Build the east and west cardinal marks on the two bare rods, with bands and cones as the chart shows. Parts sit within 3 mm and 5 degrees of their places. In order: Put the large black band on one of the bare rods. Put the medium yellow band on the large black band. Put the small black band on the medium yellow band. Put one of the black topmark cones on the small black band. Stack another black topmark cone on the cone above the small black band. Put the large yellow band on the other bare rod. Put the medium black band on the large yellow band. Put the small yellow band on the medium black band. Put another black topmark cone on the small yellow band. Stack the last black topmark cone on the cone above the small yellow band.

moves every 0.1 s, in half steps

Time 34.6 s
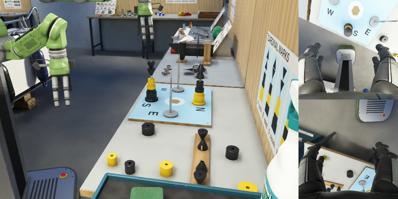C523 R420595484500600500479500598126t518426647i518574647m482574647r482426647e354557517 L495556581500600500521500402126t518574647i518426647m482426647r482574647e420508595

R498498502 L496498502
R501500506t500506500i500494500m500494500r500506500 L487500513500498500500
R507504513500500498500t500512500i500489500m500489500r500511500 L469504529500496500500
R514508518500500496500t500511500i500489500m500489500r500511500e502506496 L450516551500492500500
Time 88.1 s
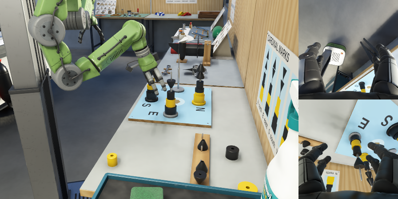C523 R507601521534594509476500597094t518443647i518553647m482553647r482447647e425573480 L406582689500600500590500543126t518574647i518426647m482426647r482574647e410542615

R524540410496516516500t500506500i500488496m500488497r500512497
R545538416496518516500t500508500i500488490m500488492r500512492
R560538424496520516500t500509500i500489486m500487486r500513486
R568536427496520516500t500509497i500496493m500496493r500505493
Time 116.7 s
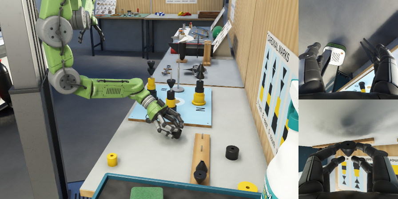C523 R527635486568551447562500579032t518476646i518524646m482514644r482484644e424576479 L406582689500600500590500543126t518574647i518426647m482426647r482574647e410543615

R496524500i500490497m500500501
R496510502t500507498i500491498m500502501r500499500
R496504502t500506499i500492499m500503501r500498501
R494504501t500505499i500493499r500497501
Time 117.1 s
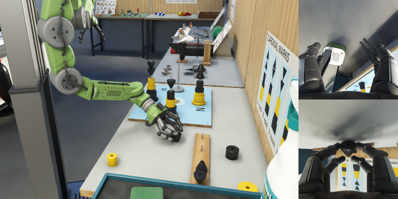C523 R526638486567551447562500579033t518476647i518525647m482515644r482484644e425576480 L406582689500600500590500543126t518574647i518426647m482426647r482574647e410543615

Rm500503501r500497501
Rt500504499i500493499r500497501
Ri500494498m500502500
Ri500493498
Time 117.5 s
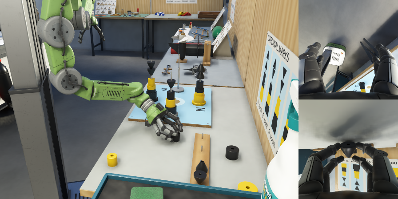C523 R526639486567552447562500579033t518476647i518525647m482518645r482481646e425576480 L406582689500600500590500543126t518574647i518426647m482426647r482574647e410543615

hold
hold
Rt500502500i500496500m500503502r500497501
Rt500491503i500509503m500516505r500484504
Rt500471504i500524504m500530505r500465505
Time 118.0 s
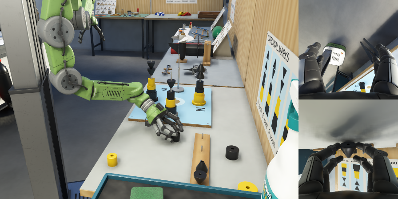C523 R526639486567552447562500579034t518475647i518525647m482520646r482479646e425576480 L406582689500600500590500543126t518574647i518426647m482426647r482574647e410543615

Rt500457501i500542501m500545501r500458502
Rt500464498i500540497m500541497r500462497
Rt500480496r500476495
Rt500491497
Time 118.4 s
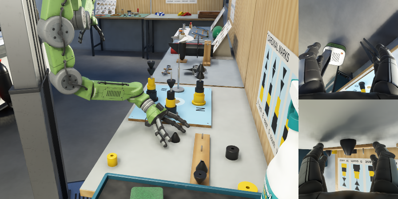C523 R526639486567552447562500579124t518430649i518570648m482570648r482430648e425576480 L406582689500600500590500543126t518574647i518426647m482426647r482574647e410543615

Rt500494497
hold
Rt500501500i500500499m500499500r500501500
R498486500t500513501i500494500m500494500r500507500
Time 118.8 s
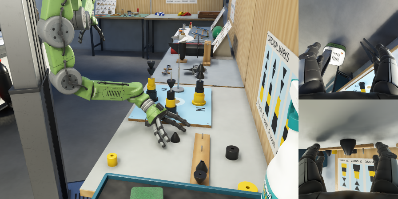C523 R526639486567552447562500579126t518425646i518573647m482573647r482426647e425576480 L406582689500600500590500543126t518574647i518426647m482426647r482574647e410543615

R494464501t500514501i500489500m500489500r500512500
R494460501502498502500t500511500i500489500m500490500r500511500
R496468500504496504500t500506499i500490499m500490499r500511499
R498482498505496507500t500505499i500490499m500490499r500511499
